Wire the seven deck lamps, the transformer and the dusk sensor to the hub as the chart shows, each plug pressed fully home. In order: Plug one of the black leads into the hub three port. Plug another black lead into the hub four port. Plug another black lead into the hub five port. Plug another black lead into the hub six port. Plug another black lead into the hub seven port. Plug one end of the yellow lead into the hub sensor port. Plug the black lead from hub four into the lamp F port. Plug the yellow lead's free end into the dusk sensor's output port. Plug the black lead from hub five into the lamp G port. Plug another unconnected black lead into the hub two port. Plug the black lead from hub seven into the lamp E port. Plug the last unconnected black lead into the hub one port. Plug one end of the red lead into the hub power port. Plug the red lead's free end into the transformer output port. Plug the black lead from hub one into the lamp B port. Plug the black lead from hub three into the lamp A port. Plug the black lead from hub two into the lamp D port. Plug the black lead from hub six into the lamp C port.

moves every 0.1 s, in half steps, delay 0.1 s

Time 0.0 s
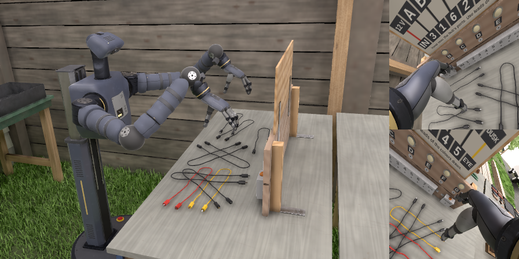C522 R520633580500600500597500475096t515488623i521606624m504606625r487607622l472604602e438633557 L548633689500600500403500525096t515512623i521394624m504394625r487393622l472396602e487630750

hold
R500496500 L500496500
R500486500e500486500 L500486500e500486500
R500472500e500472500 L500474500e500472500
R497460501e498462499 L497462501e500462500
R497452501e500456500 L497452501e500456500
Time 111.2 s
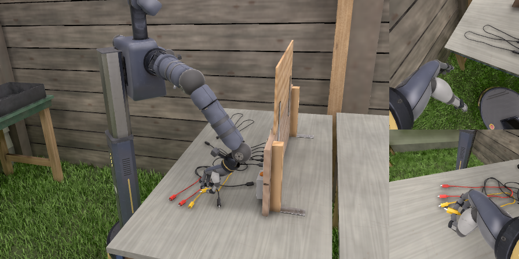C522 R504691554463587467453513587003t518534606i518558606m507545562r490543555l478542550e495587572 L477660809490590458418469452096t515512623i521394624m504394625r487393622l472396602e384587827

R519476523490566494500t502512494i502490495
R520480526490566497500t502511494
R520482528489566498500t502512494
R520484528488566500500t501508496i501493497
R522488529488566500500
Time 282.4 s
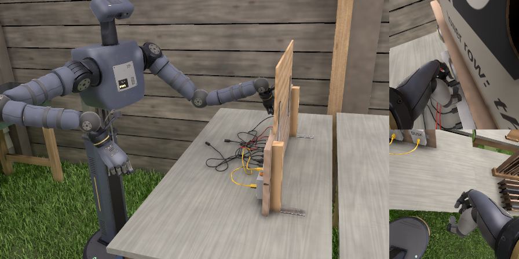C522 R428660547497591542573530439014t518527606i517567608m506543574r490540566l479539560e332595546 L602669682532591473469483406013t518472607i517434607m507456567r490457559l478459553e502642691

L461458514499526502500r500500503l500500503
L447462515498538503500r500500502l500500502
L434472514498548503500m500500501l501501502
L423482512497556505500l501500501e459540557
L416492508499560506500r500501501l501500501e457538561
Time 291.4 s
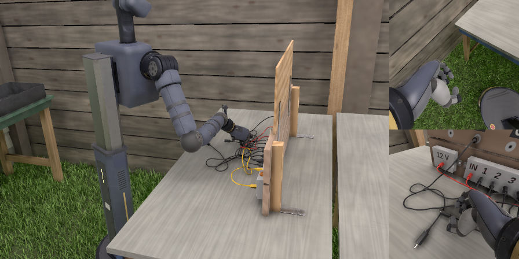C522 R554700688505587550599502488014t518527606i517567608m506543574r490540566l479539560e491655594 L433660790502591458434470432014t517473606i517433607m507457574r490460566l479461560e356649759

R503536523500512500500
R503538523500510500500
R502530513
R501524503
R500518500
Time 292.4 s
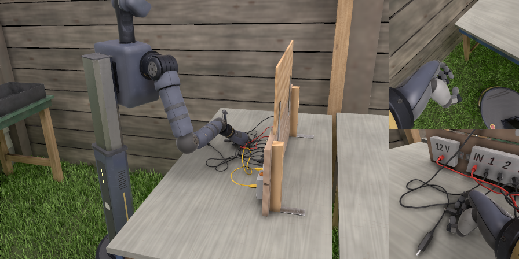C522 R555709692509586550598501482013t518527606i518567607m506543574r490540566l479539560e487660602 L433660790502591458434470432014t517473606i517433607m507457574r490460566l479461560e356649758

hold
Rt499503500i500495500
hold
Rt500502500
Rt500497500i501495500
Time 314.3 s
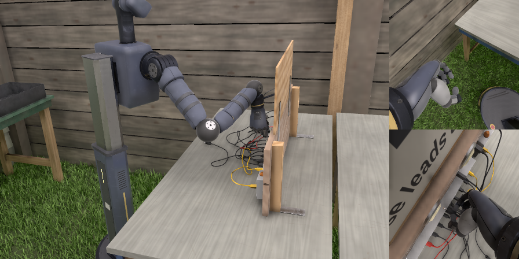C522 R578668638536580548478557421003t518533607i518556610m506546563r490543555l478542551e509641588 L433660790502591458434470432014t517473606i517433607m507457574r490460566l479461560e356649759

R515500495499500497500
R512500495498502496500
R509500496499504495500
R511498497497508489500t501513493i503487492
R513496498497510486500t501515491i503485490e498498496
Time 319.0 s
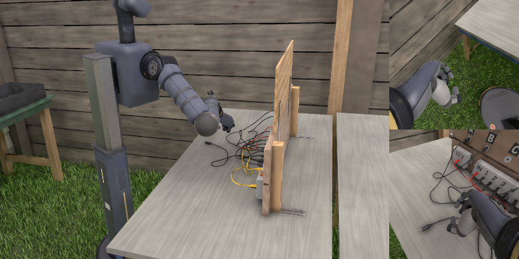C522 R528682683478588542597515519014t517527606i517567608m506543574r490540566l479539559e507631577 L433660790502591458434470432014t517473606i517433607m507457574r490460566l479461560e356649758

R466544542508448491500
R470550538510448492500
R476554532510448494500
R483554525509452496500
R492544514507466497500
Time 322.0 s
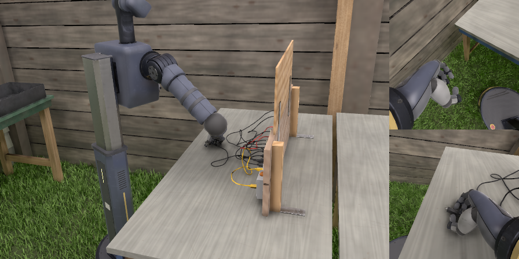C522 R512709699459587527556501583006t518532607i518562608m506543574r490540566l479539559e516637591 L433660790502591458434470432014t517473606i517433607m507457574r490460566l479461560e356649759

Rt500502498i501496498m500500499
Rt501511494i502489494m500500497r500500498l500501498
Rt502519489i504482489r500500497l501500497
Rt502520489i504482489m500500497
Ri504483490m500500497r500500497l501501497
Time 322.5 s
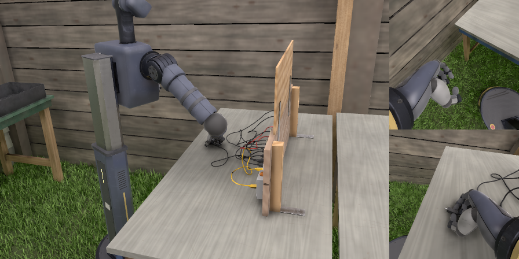C522 R512709699459587527556501583002t518534605i519558606m507543572r490540564l479539558e516637591 L433660790502591458434470432014t517473606i517433607m507457574r490460566l479461560e356649759

Rm500500497r500500497l501500498
Rm500500497l500500498
Rt502519489i504483490m500500497r500500497l500500498
hold
R501500498m500500497r500501497l500501498
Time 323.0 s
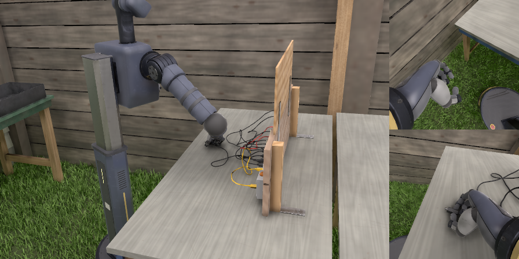C522 R511709699458587527556501583001t518535605i519558606m507543567r491540560l479540554e516637591 L433660790502591458434470432014t517473606i517433607m507457574r490460566l479461560e356649759

R500494500
R500482500
R500468500500504500500t502515491i503485492m500501498r499501498l500501498
R497456501496512502500t501511494i502489495m500501497
R495448501493522503500t501508496i502492497m500501498
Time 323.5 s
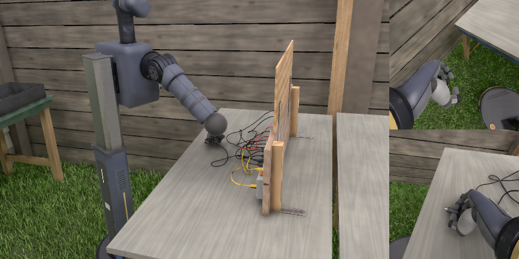C522 R511705699459587527558502581002t518535606i519558606m507544564r490541557l479541551e516636590 L433660790502591458434469432014t517473606i517433607m507457574r490460566l479461560e356649759

R496444500491534504500m500501499r500501499l500501499
R498444496489544507500t501510494i502490495r500502499l500501500
R504446493489550510500t501513493i501488493e473522498
R512448491489552510500t502515491i502486492r500501500e481520505
R520452486489552510500t503517490i503485491
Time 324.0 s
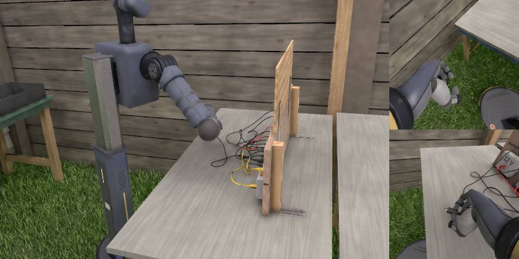C522 R512690698465587534583513554003t517534606i518558607m507545562r490543555l478542551e509640587 L433660790502591458434470432014t517473606i517433607m507457574r490460566l479461560e356650759

R524454484490550513500t503519489i504483490
R528460480492550514500t503520488i504482489
R534464478495552513500t503521488i504481489
R537468478496552514500t503521487
R539472477498550515500
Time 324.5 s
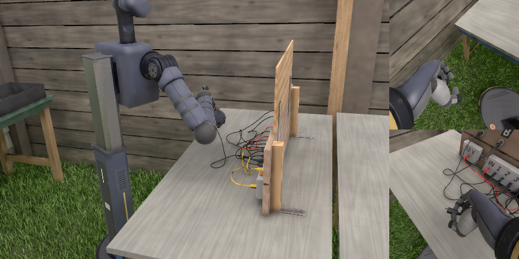C522 R520678693474586544596526507002t517534606i519557607m507545562r490543556l478542551e505645590 L433660790502591458434470432014t517473606i517433607m507457574r490460566l479461560e356649759

R539474477498550515500
R542476476500550516500e504512521
R545480475502550515500e503510518
R545482475503550514500t503519488i503483489e498514520
R543484474503552514500t503516491i503486492e494516522
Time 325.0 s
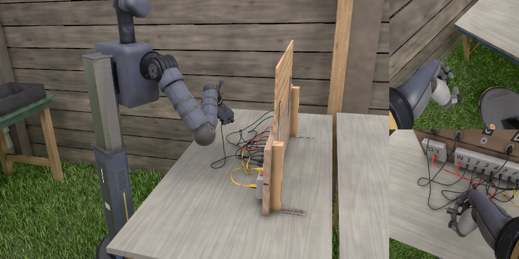C522 R532671687485582554584540463002t517534606i519557607m507545562r490543556l478542551e505649594 L433660790502591458434470432014t517473606i517433607m507457574r490460566l479461560e356650759

R543486474506552513500e494514522
R545488475507550511500t502512493i501489494
R546488474508550510500t502511494i502490495
R546490474510552511500t502510495i502491496
R545492475511552509500t502511494i502490495
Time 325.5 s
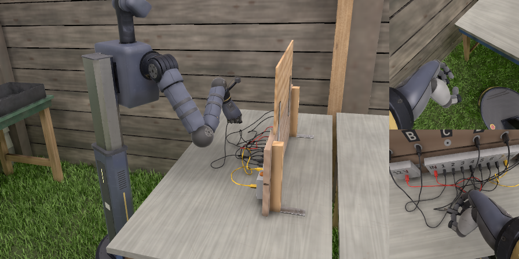C522 R544668681502578562557551435002t518534606i518557607m507545562r490543556l478542551e503653600 L433660790502591458434470432014t517473606i517433607m507457574r490460566l479461560e356649759

R544492477512550507500t502510495i502491496
R547494476513550505500e497512524
R547496476514552504500t502512494i502490495e497512524
R546496478512552503500t502511494i501491495e496512530
R546496478513552501500e497512533
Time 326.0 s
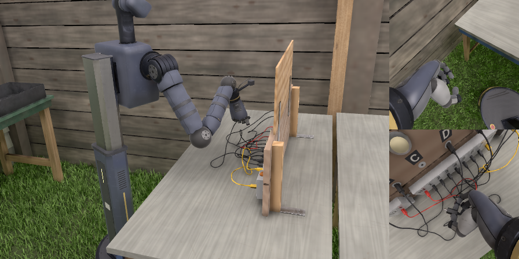C522 R557666675528571565517562424003t518534607i520557607m507545562r490543556l478542551e501657607 L433660790502591458434470432014t517473606i517433607m507457574r490460566l479461560e356650759

R546498481514550499500e497512533
R546500481513548498500e498510531
R546500481512544495500e501506529
R547502479509534496500e507502520
R549504480507522497500e513498513
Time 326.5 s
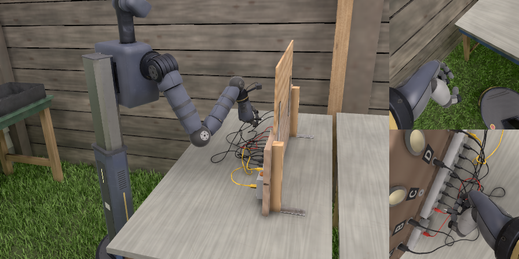C522 R573665668558562553482573433003t518534606i520557607m507545562r490543556l478542551e500660616 L433660790502591458434470432014t517473606i517433607m507457574r490460566l479461560e356649759

R545510483503512499500e512494503
R537514485
R525516489
R516514493
R507508497
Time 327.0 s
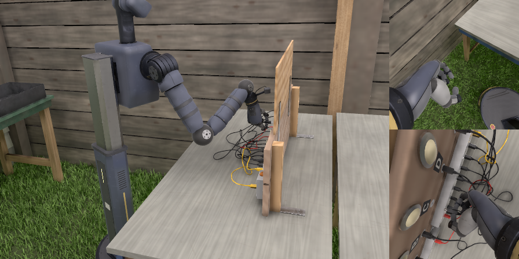C522 R583668664562561549477574437003t518534606i520557607m507545562r490543556l478542551e503659617 L433660790502591458434470432014t517473606i517433607m507457574r490460566l479461560e356649759

hold
hold
hold
hold
R514500497502504501500
R527500490502508504500
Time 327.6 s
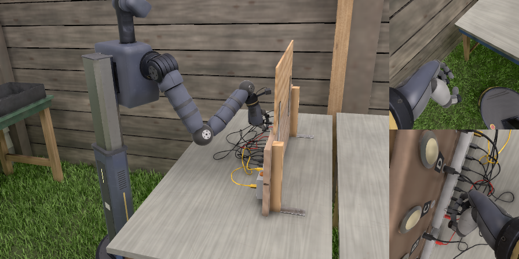C522 R583669664562561549477574436003t518534606i520557607m507545562r490543556l478542551e503659617 L433660790502591458434470432014t517473606i517433607m507457574r490460566l479461560e356649759

R532498489502506504500
R527498490t503511495
R521500492
R515500495
R511498497
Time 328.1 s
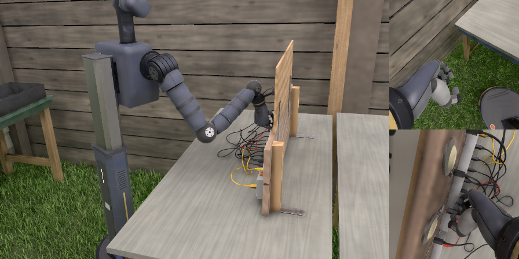C522 R590669662563562548473574438003t518534607i520557607m507545562r490543556l478542551e507657619 L433660790502591458434470432014t517473606i517433607m507457574r490460566l479461560e356649759

R509498496
R512498495t503512493
R515498495t503514492i501489494
R519498495t504516491i502487493
R522498494t504518490i503485492
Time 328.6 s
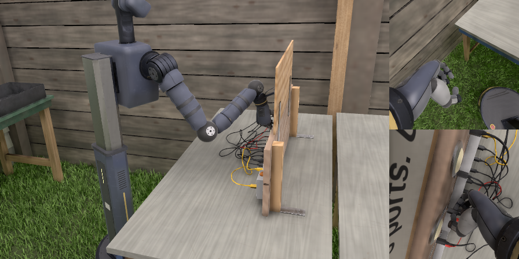C522 R593669661562562548473574438003t518534606i518557607m507545562r490543556l478542551e508656619 L433660790502591458434470432014t517473606i517433607m507457574r490460566l479461560e356649759

R523498493t504519489i503483490
R523498493t504521488i504481488
R521498492t503520489
R521498492
hold
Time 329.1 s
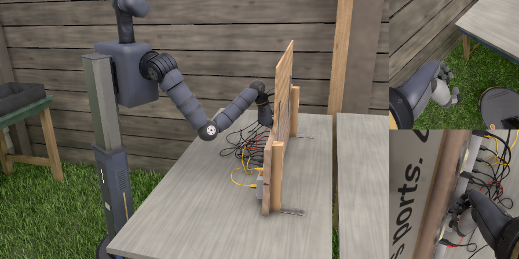C522 R594669661562562547473574438001t517536605i519558608m507545562r490543556l478542551e510655620 L432660790502591458434470432014t517473606i517433607m507457574r490460566l479461560e356649759

hold
hold
hold
R507498497t504514492i503484491
R501500498t501505498i501494498
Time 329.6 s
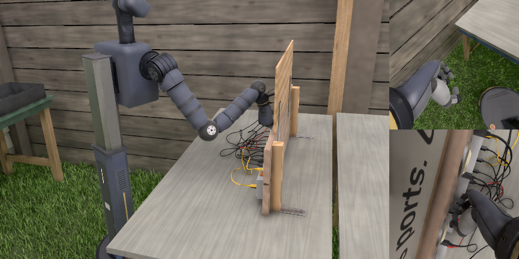C522 R595669660562562548473574439001t515536605i519558608m507545562r490543556l478542551e510655619 L433660790502591458434470432014t517473606i517433607m507457574r490460566l479461560e356649759

R500500500t500499500i500501500
Rt500498500i500502500
Rt500497500i500503500
R499500502t500496500i500503500 L500500500
R494494499t500491501i498510499m500499505r500498504l500498503
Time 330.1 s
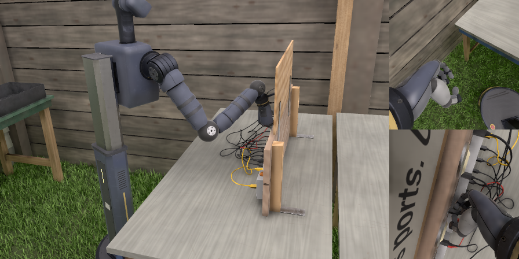C522 R595669660563562547473574439005t515533605i518561608m507545562r490543556l478542551e509655619 L433660790502591458434470432014t517473606i517433607m507457574r490460566l479461560e356649759

R485488494500498500500t501492502i499508499m500498507l501497505e498500485
R475476487497494501500t501494501m500498508r500498507l501497505
R467464490493490503500t501498500m500500507r500500504l501499505
R459460503486480508500r500500503
R454458522479470508500m500501503r500500502l500500503e535466469
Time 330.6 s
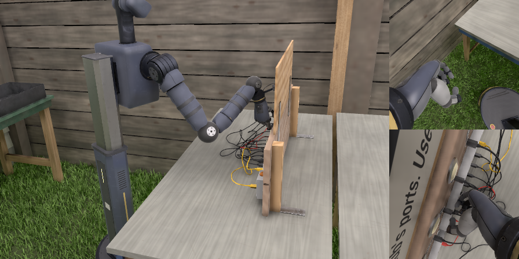C522 R589664659560563549476573436017t516524606i517570607m507543571r490541562l479539556e509655616 L433660790502591458434470432014t517473606i517433607m507457574r490460566l479461560e356650759

R450462540473462507500r500500502e561428432
R447472550470458508500r500500502e579398426
R446482556468458507500r500500502e581392457
R451486564468458502500e576400494
R458490566469460500500r500499501e567416521
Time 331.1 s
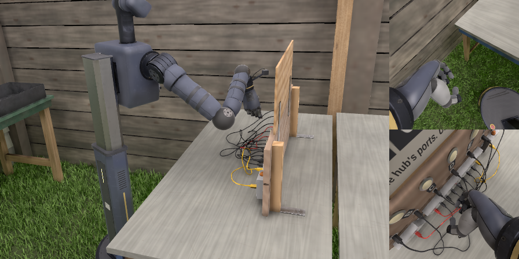C522 R573655671538580546501550413018t516524606i517570607m507544574r490541565l478539559e525636604 L433660789502591458434470432014t517473606i517433607m507457574r490460566l479461560e356649759

R465496563473462498500e556430535
R476500548479470497500e540450535
R486500531488482497500e523470528
R494500515494490499500e510486515 L501498498
hold
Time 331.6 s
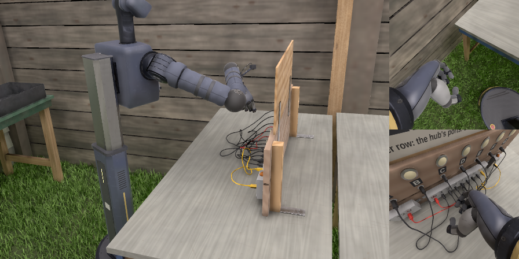C522 R566655683530587538525532408018t516524606i517570607m507544574r490540566l479539559e538620612 L433660790502591458434469432014t517473606i517433607m507457574r490460566l479461560e356650759

hold
hold
hold
R500500500
hold
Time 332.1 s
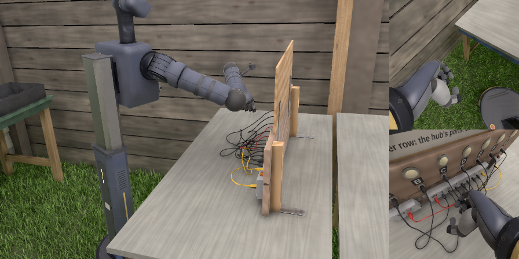C522 R566655684529588538526531409018t516524606i517570607m507544574r490540566l479539559e538619612 L433660790502591458434470432014t517473606i517433607m507457574r490460566l479461560e356649759

hold
hold
hold
hold
hold
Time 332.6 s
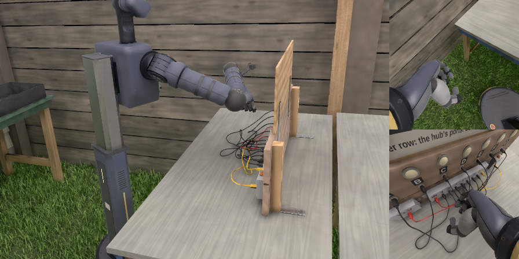C522 R566655684529588538526531409018t516524606i517570607m507544574r490540566l479539559e538619612 L433660790502591458434470432014t517473606i517433607m507457574r490460566l479461560e356649759

done
